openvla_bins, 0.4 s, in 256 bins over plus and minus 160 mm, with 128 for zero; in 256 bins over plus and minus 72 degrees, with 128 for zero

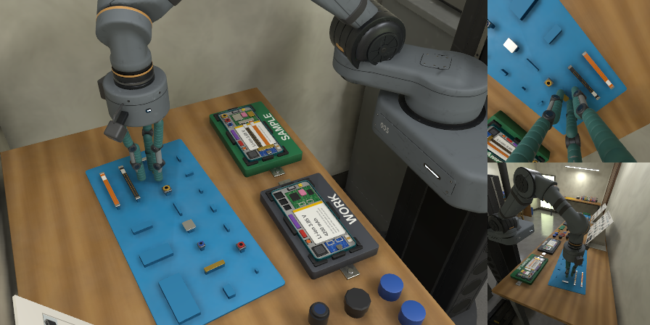R -173 15 907, 0 74 67, -87 32 -36, 20. Base. Camera 648, 0 -74 -67

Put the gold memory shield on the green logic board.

148 118 113 128 129 128 34 128 128 128
